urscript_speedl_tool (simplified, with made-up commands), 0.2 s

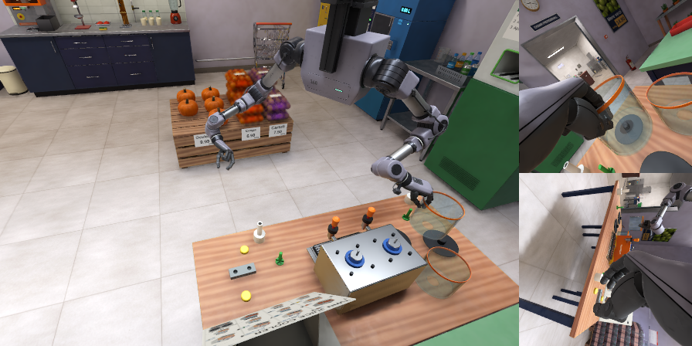R -165 866 1084, -17 64 -75, 98 1 -21, 36, tips 15 21 125, 23 72 125, 5 72 126, -11 40 66, -27 38 59. L 703 779 749, 36 93 -9, -90 37 24, 0, tips 15 -40 123, 21 -54 125, 5 -53 125, -12 -42 56, -28 -39 51. Base. Camera 1038, 2 64 77, 100 -3 0

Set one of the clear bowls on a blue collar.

right: speedl(in_tool([0.000, 0.000, 0.000, 0.00, 0.00, 0.00]), a=5)
right: rq_move(159)
right: set_thumb([0.000, 0.000, 0.000])
right: set_index([0.000, 0.000, 0.000])
right: set_middle([0.000, 0.000, 0.000])
right: set_ring([0.000, 0.000, 0.000])
right: set_little([0.000, 0.000, 0.000])
left: speedl(in_tool([0.059, 0.150, -0.224, -0.01, 0.23, 0.53]), a=5)
left: rq_move(255)
left: set_thumb([0.000, 0.000, 0.000])
left: set_index([0.000, 0.000, 0.000])
left: set_middle([0.000, 0.000, 0.000])
left: set_ring([0.000, 0.000, 0.000])
left: set_little([0.000, 0.000, 0.000])
set_base([0.000, 0.000, 0.00])
